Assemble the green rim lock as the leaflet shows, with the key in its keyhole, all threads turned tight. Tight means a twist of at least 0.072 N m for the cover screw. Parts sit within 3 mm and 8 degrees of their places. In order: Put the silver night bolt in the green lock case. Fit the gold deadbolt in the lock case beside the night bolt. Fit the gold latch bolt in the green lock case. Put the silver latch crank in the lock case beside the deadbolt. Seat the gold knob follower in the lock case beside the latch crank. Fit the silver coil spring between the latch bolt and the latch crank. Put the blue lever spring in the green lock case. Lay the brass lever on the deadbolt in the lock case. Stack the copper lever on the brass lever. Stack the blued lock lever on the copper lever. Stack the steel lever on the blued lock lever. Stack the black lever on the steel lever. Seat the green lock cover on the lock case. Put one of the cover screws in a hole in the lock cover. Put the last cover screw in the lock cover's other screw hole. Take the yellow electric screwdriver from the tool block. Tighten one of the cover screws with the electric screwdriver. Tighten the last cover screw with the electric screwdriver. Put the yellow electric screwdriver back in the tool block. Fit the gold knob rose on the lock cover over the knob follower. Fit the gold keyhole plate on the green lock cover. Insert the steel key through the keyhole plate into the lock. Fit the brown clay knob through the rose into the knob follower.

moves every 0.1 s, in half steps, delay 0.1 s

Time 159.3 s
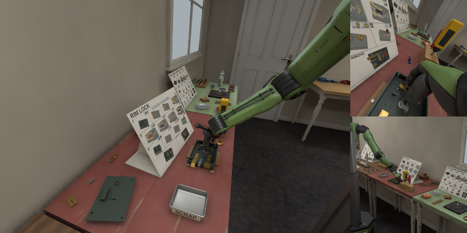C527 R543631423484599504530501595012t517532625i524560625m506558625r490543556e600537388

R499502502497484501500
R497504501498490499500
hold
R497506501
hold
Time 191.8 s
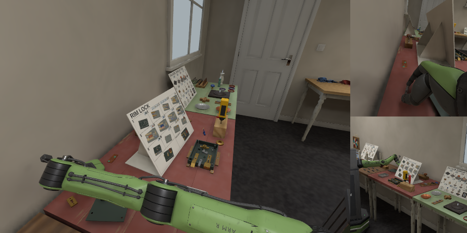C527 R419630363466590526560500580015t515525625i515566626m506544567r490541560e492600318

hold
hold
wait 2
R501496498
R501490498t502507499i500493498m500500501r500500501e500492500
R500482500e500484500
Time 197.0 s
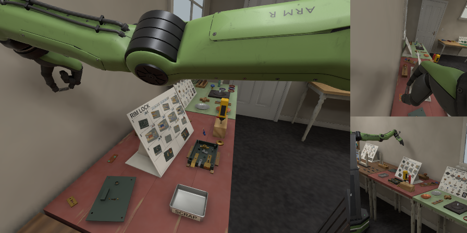C527 R419537363466590526560500580015t516525625i515566626m506544568r490541560e492507319

hold
hold
B498500500
B493500501
B484500501
B475500501
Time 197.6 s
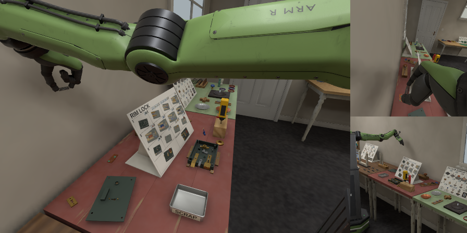C527 R420537364466590526560499580015t516525625i515566626m506544568r490541560e494507321

B466500501
B458500502
B450500502
B444500503
B439500503
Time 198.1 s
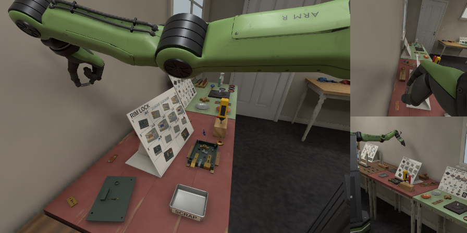C527 R435537381466590526559499580015t516525625i515566626m506544568r490541560e508507337

B434500503
B430500503
B427500503
B426500503
B425500503
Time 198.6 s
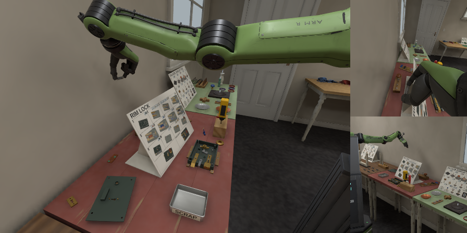C527 R454537405466590525559500581015t516525625i515566626m506544568r490541560e531507364

B425499503
B426499503
B429500502
B433500501
B437500502
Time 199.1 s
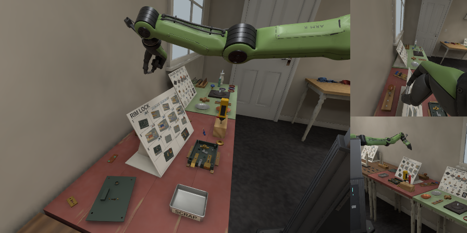C527 R477537432465590525558500582015t516525625i515566626m506544568r490541560e553507391

B443500502
B449500502
B457500502
B464500502
B473500501
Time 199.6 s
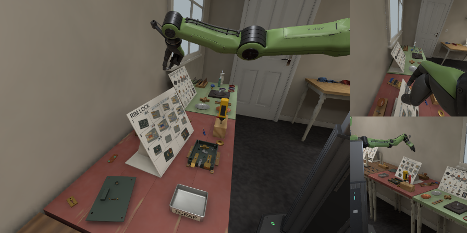C527 R494537453465590525557500582015t516525625i515566626m506544568r490541560e569507410

B481500501
B490500500
hold
hold
hold
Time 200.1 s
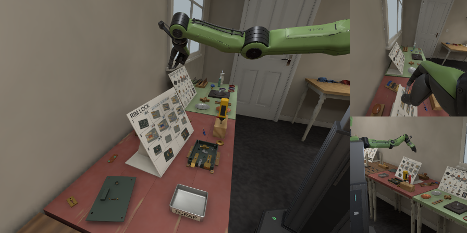C527 R497537456465590525557500582015t516525625i515566626m506544568r490541560e572507413

hold
hold
R505518491502502497500
R510538478507502492500
R514562464511502488500
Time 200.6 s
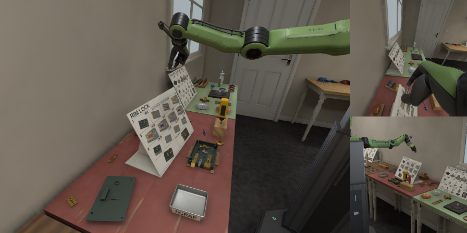C527 R498539455467591526558498582015t516525625i515566626m506544568r490541560e572509412

R518576457514502487500
R522590453516500488500
R525594452515498490500
R526596450514496492500
R528596451513494494500
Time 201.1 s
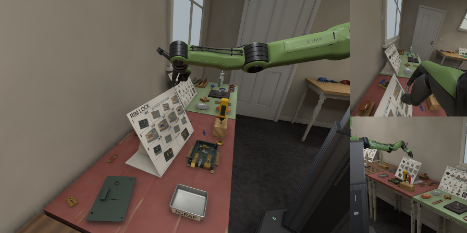C527 R504562443476589539556480580015t516525625i515566626m506544568r490541560e575524409

R530594452511494497500
R533594454508492498500
R537594455505490499500
R541594457504490500500
R543592458501490503500
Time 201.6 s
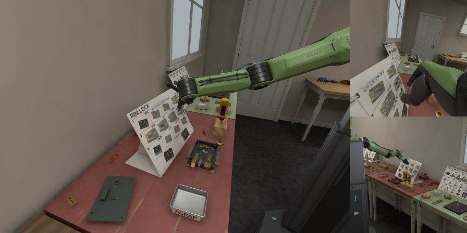C527 R512584433475586543550473582015t516525625i515566626m506544568r490541560e582540408

R544590459498490503500
R549588459496490502500
R553586459495490504500
R552582461494492503500
R550574464491492504500
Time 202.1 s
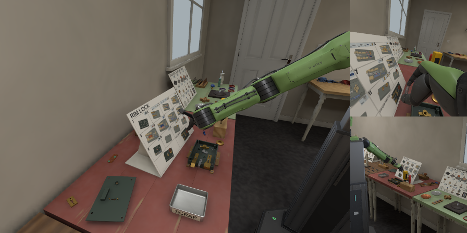C527 R524607423468586540544476587015t516525625i515566626m506544568r490541560e593552409

R540558470492494502500
R529542477493496500500
R514522487
hold
hold
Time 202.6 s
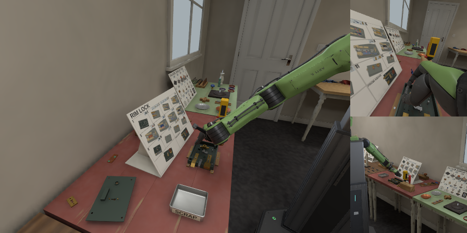C527 R532618417466588534541481589015t516525625i515566626m506544568r490541560e599557409

R498500499499500502500
hold
hold
R505506491498498499500
R511516485496496500500
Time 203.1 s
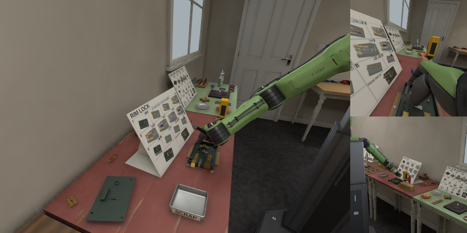C527 R532619416465588533541482590015t516525625i515566626m506544568r490541560e599557409

R510532487493496500500
R506544494491498499500
R501542498492498498500
R500530500494500499500
R500518500
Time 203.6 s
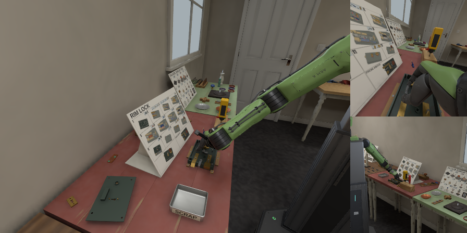C527 R533628415465590527539487591015t516525625i515566626m506544568r490541560e601559406

R501512498497500501500t499506499i501492498
hold
hold
R500500500
hold
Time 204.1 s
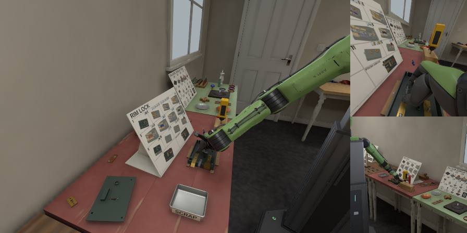C527 R533629414465590526539488592015t515525625i515565626m506544568r490541560e601560406

hold
R501500503
R500500504501502498500
R500500507501504498500t501507499i501493499
R501502503
R502504501
R502504501
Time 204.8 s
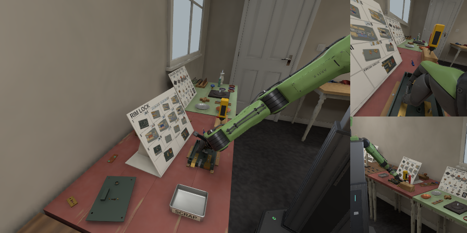C527 R533630415466590527540487591015t515525625i515566626m506544568r490541560e600560405

hold
R500504500
R500504500
hold
hold
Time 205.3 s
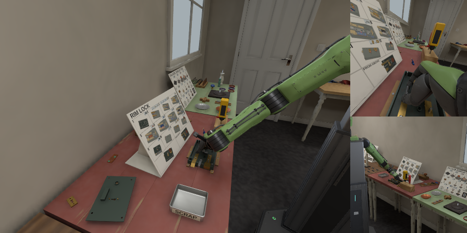C527 R533631416466590527540488591015t515525625i515566626m506544568r490541560e600560405

hold
Rt500503499i500496499
Rt500501500i500500501
Rt500498500i500502500
Rt500497500i500502499
Rt500495500i500503499
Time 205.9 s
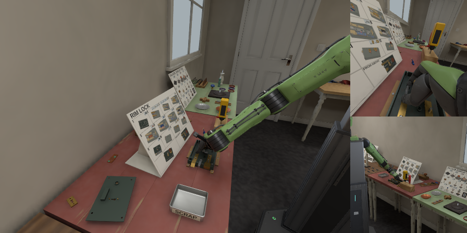C527 R533631416466590527540488591017t515524625i515568626m506544568r490541560e600560405

Rt500494500i500506500m500500502r500500501
Ri500504500r500499503
Rm500500502r500499504
Rm500500502r500499504
R500500500500500500500t499498500m500500502
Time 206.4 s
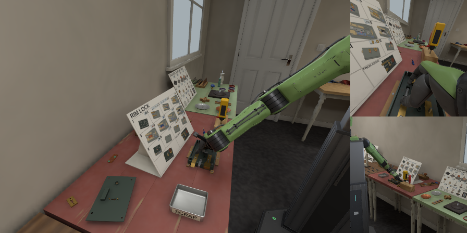C527 R533631416466590527540488591024t516520625i515573626m506544571r490540565e600560405

R500498500i500499500m500500502
R500494500502500501500m500500502
R500488500m500500502
R502478501504500500500t500503500m500500502
R501472498504500500500
R501468498506500501500
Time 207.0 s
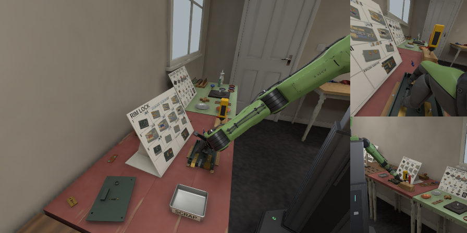C527 R533627415466589529540486591023t515520625i515572626m507543574r490540566e600559406

R500474500
hold
R500496500
R500498500
R500498500500500500500
hold
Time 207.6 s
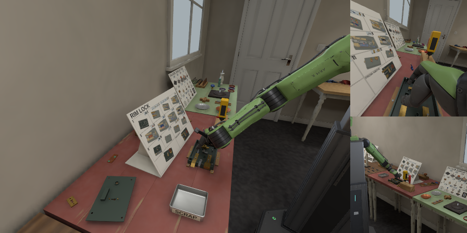C527 R533623416465588531540484590022t515521625i515572626m507543574r490540566e600558408

hold
Rt500509500i500490500
Rt500512500i501487500
Rt500512500i501490500
Rt500505500i501494500
Rt500502500
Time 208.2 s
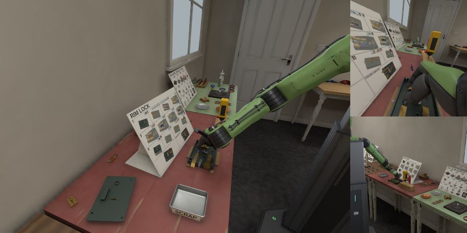C527 R533623416465588531540484590004t515533625i516560626m507543574r490540566e600558408

Rt500504498i500493498m500500499
R505500507502500501500t500502500i500499500m500500501
R511500520504500500500i500501500
R517506535506500501500m500500501
R523518545506500501500
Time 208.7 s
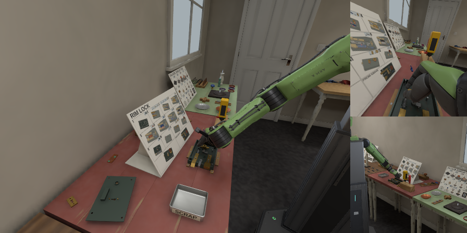C527 R535624419465587533540482590000t515535625i516558626m507543575r490540566e601558410

R520524541
R512524523
R503520506498500499500
R501516498
R501510498498500499500
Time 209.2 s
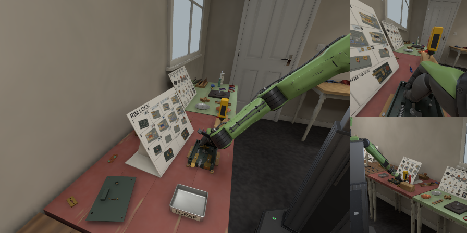C527 R538629425465587534540482590001t515535625i516558626m507543575r490540566e603559412

R500504500
hold
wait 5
R501498498
hold
hold
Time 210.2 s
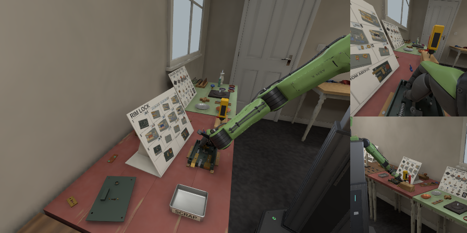C527 R537629425465587534540482590001t515535625i516558626m507543575r490540566e603559411

R500500500
hold
R498500496
R497500494
R498500492498500499500
R498500492
R498500492
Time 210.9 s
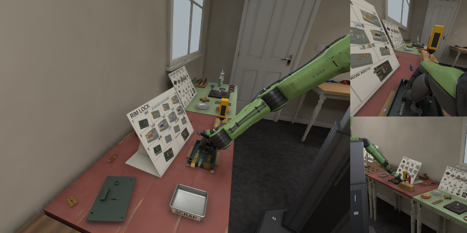C527 R537630423465588533540482590001t515535625i516558626m507543575r490540566e603559410

R497500494499500502500
R497500494
R497500494
R499500495500500500500
hold
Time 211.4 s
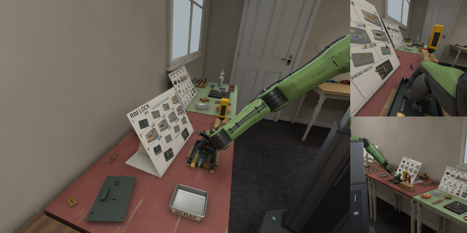C527 R536629422465588532540484590000t515536624i516558626m507543575r490540566e603559410

R502500501
R502500504t499498500
hold
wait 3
R502496501
R500490500503500499500t498500500
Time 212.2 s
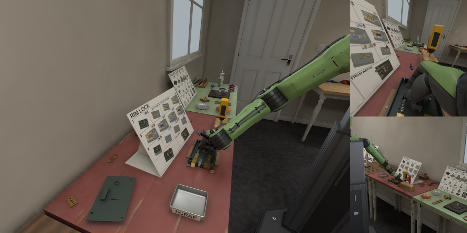C527 R536629422465588532540483590001t516535624i516558626m507543575r490540566e603559410

R500482500504500500500t499500500
R500474500504500500500
R500470500506500501500t501501500
R500468500506500501500
R500480500
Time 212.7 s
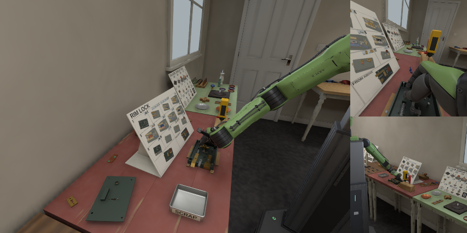C527 R536624422464587535540480589001t515535624i516558626m507543575r490540566e602558413

R500492500
hold
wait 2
R502498497t500496500i499504500
R501498494
R501498489499500502500
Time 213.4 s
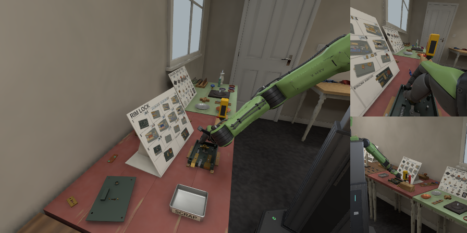C527 R537622422464586536540479589004t515533624i515561626m507543575r490540566e602558413

R500496484497500501500
R501496478497500501500t500499500
R501494466495498501500
R506492441490498501500
R509492415486500501500
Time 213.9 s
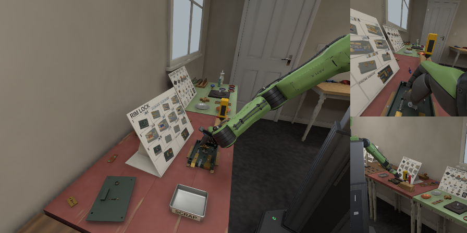C527 R537620412463588531540485591006t515531624i515562626m507543575r490540566e603559411

R514496400483500497500
R516500396482500495500
R517506394481500489500
R518514395480502486500
R520520396482500483500
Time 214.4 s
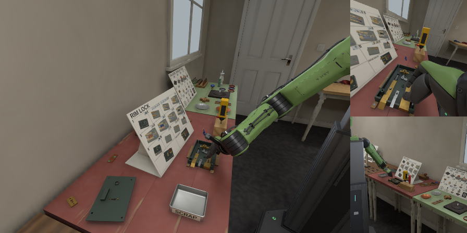C527 R542621388469593518540495592006t515531624i515562626m507543575r490540566e603564398

R521524399482498478500
R521526404483496477500
R520526408485496478500
R518522428489496480500
R514516448492496486500
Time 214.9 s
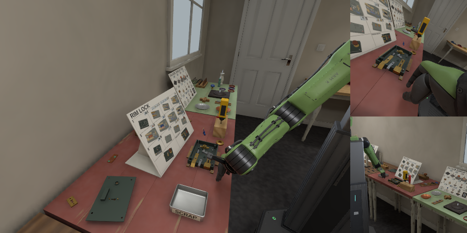C527 R548628364487599505537500593006t515531624i515562626m507543575r490540566e603566379

R507508472495498493500
R504502489
R501500498
hold
hold
R500490500e500490500
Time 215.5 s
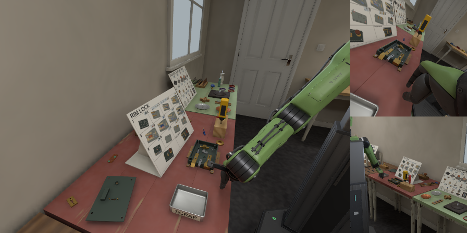C527 R549629360490599503536500593006t515531624i515562626m507543575r490540566e602565376

R500474500e500476500
R500458500e500462500
R502448501e499456502
R502442501e501452503
R499446502e499452502
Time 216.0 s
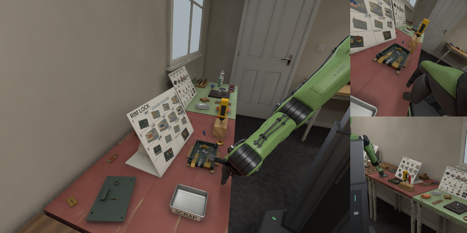C527 R549620360490599504536500593006t515531624i515562626m507543575r490540566e602556377

R499452502e498452499
R500456500e498452499
R500462500e499454497
R500476500e499466497
hold
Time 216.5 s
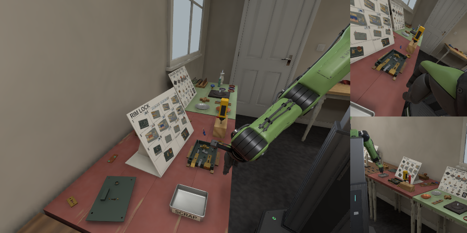C527 R549608361490599503536500593006t515531624i515562626m507543575r490540566e602544376

hold
hold
hold
hold
B500500497
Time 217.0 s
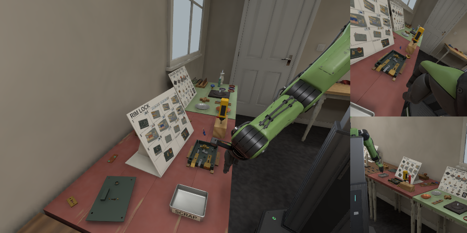C527 R549608361490599503536500593006t515531624i515562626m507543575r490540566e602544376

B500500486
B500500470
R501500503 B500500453
B500500440
R501500503 B500500431
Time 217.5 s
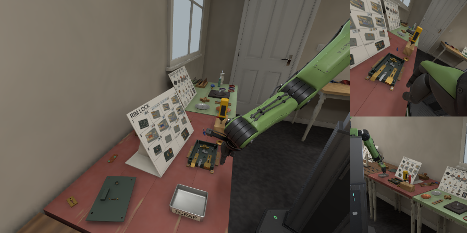C527 R549608381491599505549500587006t515531624i515562626m507543575r490540566e604544387

B500500426
B500500424
B500500427
B500500434
B500500444
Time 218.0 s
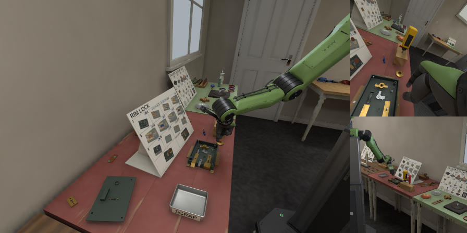C527 R556608414492599507568500573006t515531624i515562626m507543575r490540566e612544409

B500500457
B500500473
B501500488
R499498497 B507500491
B517500481
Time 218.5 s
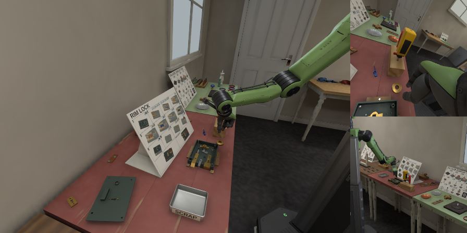C527 R561608427493599507574501567006t515531624i515562626m507543575r490540566e615544416

R498500499 B530499466
B542498452
R496504502 B552497442
B559497434
B565496427
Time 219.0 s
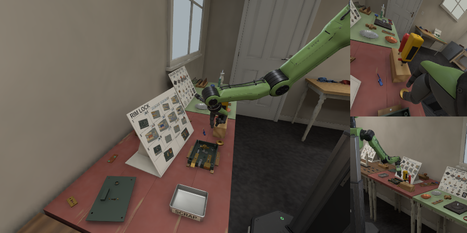C527 R552608441494599509585500553006t515531624i515562626m507543575r490540566e605544422

B568495422
B570495420
B568495424
B565495428
B558496434
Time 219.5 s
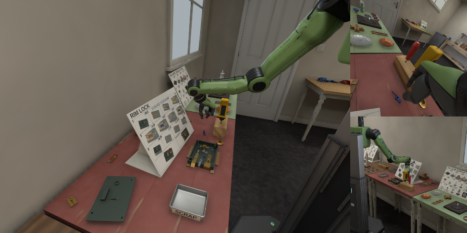C527 R544608466497599510596500528006t515531624i515562626m507543575r490540566e590544433

B550497445
B540498456
B529499468
B517499482
R502496497
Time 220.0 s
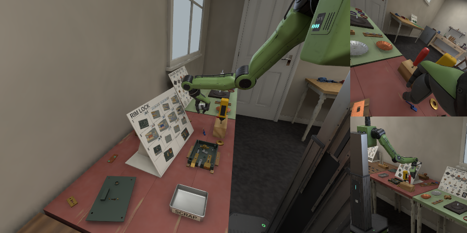C527 R543608481499599510599500514006t515531624i515562626m507543575r490540566e583544441

hold
hold
hold
hold
hold
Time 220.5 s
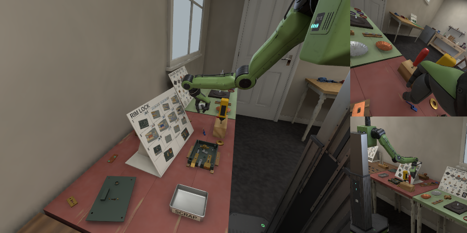C527 R543608480498599510599500514006t515531624i515562626m507543575r490540566e582544441

R500500500
hold
hold
hold
R505508491500498500500
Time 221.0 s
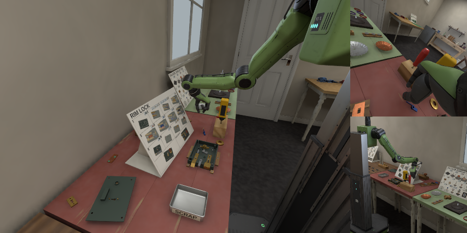C527 R543608480498599510599500514006t515531624i515562626m507543575r490540566e583544441

R509518480498498499500
R515532462496506495500
R516538452496512491500
R512534454494514490500
R508526466496512491500
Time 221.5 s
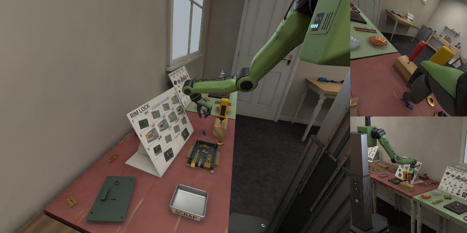C527 R547615471503600507600496508006t515531624i515562626m507543575r490540566e582547436

R504514481
hold
hold
hold
R503504486499504497500
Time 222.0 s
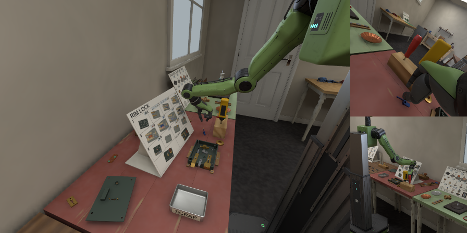C527 R547617469506600506600494505006t515531624i515562626m507543575r490540566e581547435

R505512475499506495500
R505532475496506495500
R502552488496504500500
R500562496495502501500
R499556502494502503500
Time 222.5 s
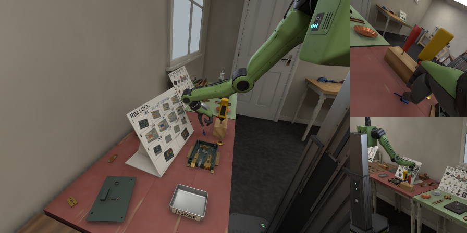C527 R548626465508600502600492501006t515531624i515562626m507543575r490540566e575545433

R499542502495502504500
R500528500
R501518498498500503500
R500512500
hold
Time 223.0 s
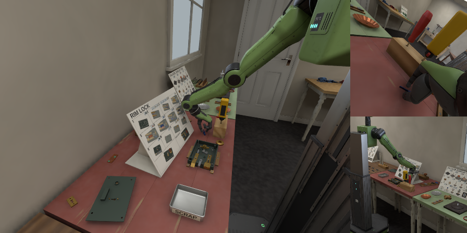C527 R548634465505600499600495500006t515532624i515562626m507543575r490540566e566540434

hold
hold
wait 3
R501502503500500500500t501498501
R500502504
R501502505499498502500
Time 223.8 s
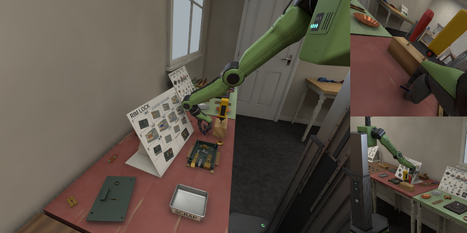C527 R548634465505600499600495500005t514533624i515562626m507543575r490540566e565539434

Rt502497501
R502502501500500500500
R502502501t503496501
hold
Rt504496501
